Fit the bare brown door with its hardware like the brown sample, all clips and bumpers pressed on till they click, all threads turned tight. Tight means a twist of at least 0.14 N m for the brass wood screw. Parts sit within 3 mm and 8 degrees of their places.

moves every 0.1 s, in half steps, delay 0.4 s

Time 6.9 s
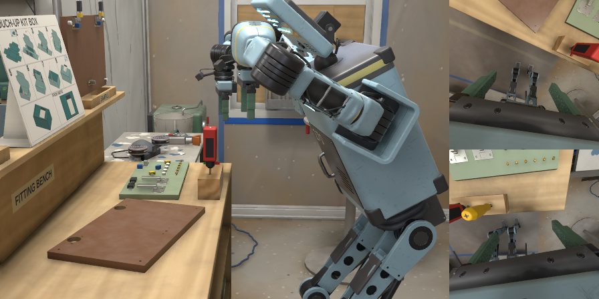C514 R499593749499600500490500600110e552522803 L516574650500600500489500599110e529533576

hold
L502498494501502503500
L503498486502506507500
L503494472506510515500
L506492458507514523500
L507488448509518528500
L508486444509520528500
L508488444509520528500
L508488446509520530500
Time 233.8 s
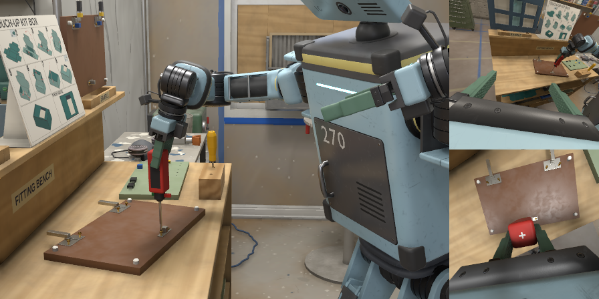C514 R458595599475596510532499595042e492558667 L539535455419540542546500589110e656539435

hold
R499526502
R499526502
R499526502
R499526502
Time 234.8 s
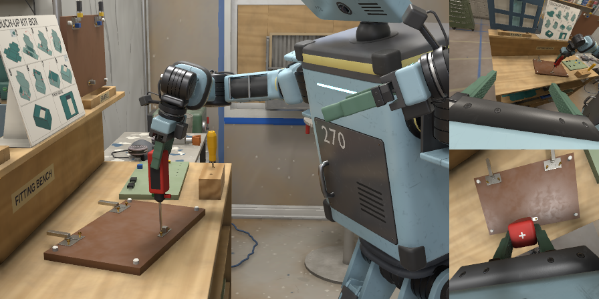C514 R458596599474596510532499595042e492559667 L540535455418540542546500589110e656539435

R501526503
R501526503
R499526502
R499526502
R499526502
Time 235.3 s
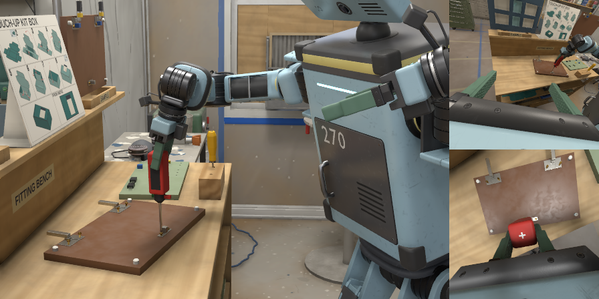C514 R458596599475596510532499595042e492559667 L540535455418540542546500589110e656539435

R499526502
R499526502
R499526502
hold
hold
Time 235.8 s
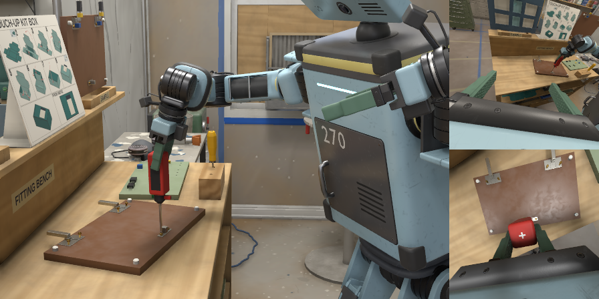C514 R458597600474596509532499595042e492559667 L540535455418540542546500589110e656539435

hold
hold
hold
hold
hold
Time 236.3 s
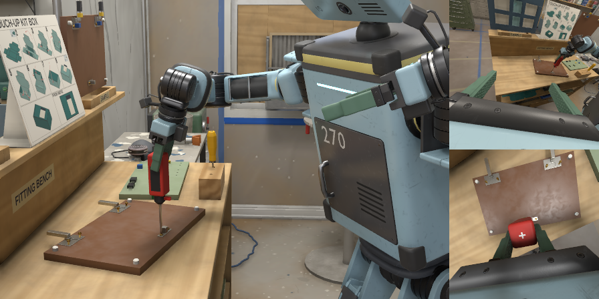C514 R458597599475596510533499594042e492559667 L540535455418540542546500589110e656539435

hold
R501522503501498498500
R501518503501494498500
R499510502
R499500502
R499490502
R499480502
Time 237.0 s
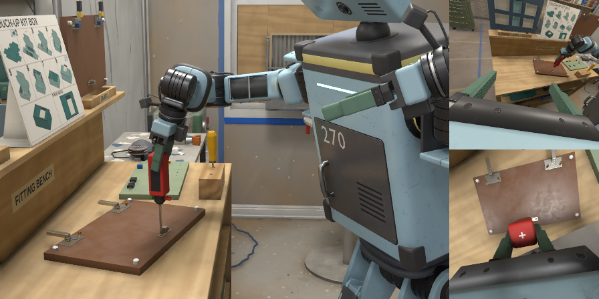C514 R458597599474596510531499595042e492559667 L540535455418540542546500589110e656539435

R492466499
R479460493
R448472485
R419490477
R405500475498502499500e472496451
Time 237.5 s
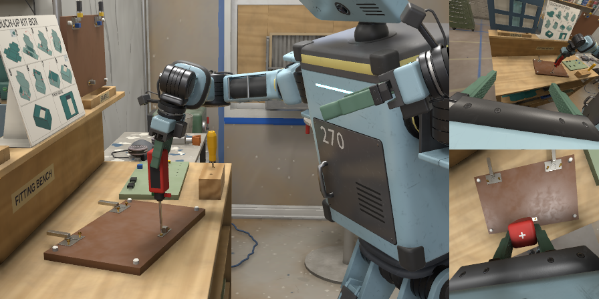C514 R457594600475596509530498595042e492558667 L539535455418540542546501589110e656539435

R401500473e471494448
R401498475499502502500e471494442
R403504474e471496435
R401496473499502504500e474488432
R405502475e476488427
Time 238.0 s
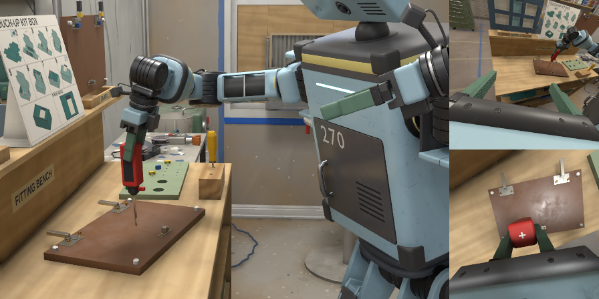C514 R439589595476597509531499595042e486557658 L539535455418540542546501589110e657539435

R413500477499502502500e479484425
R424500481
R444502485
R465504490
R483508494
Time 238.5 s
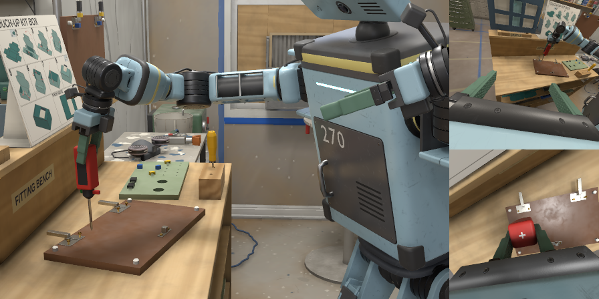C514 R413590588476597509532500595042e479554640 L539535455418540542546501589110e657539435

R494508498
R498506499
hold
hold
hold
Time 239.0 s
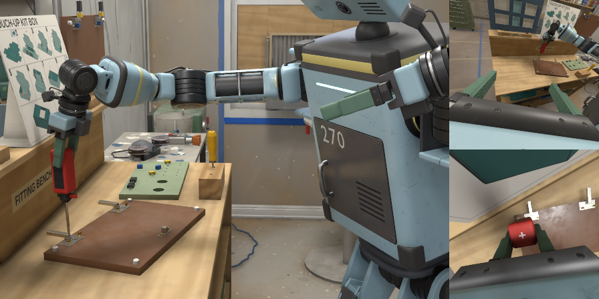C514 R402591586475596509533500594042e476552626 L539535455418540542546501589110e657539435

hold
R499504502
R497510503
R497512503
R500510500
R502510501
R502510501
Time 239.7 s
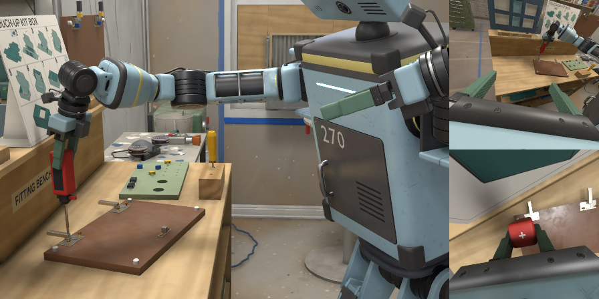C514 R401592586475596509533500595042e476552626 L539535455418540542546500589110e657539435

R500510500
R500512500
hold
R500512500500502500500
hold
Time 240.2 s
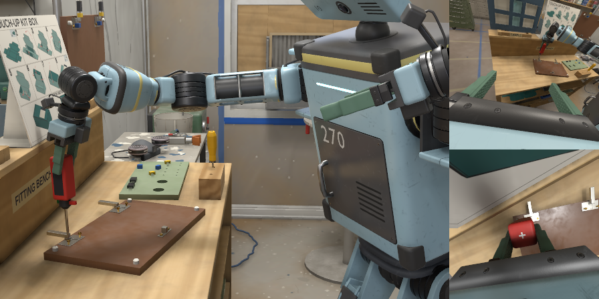C514 R401595586475596509533500595042e476554626 L539535455418540542546500589110e657539435

hold
R497518501
R497522501
R497524501
hold
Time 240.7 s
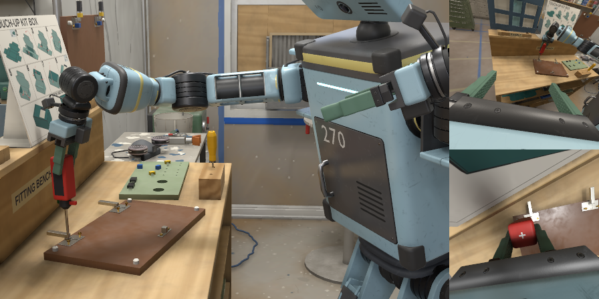C514 R401595586475596509533500595042e476554626 L539535455419540542546500589110e657539435

R497526501
hold
R497526501
hold
R497526501
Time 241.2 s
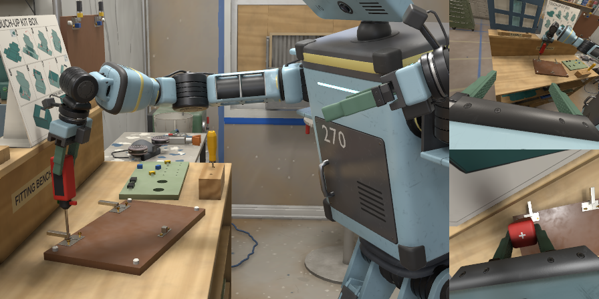C514 R401595586475596509532500595042e476554626 L540535455418540542546500589110e657539435

hold
R497526501
hold
R498526499
R498526499
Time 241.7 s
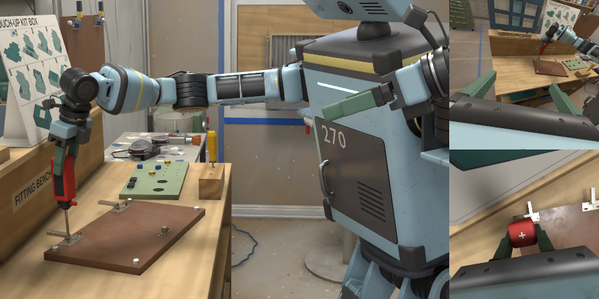C514 R401596586474596509532500595042e476554626 L540535455418540542546500589110e657539435

hold
R497526501
R497526501
R497526501
R498526499
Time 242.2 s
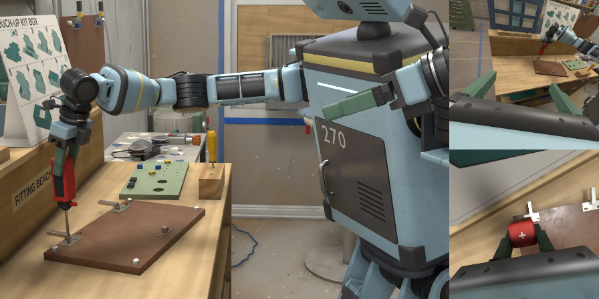C514 R401596586474596509532500595042e476555626 L540535455418540542546500589110e657539435

R496526499
hold
R497526501
R497526501
hold
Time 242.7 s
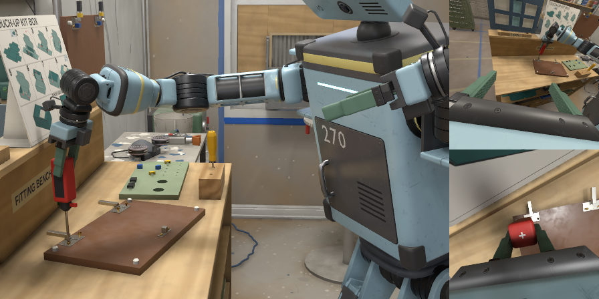C514 R401597586474596509532500595042e476555626 L540535455418540542546500589110e657539435

hold
hold
hold
hold
R498524499
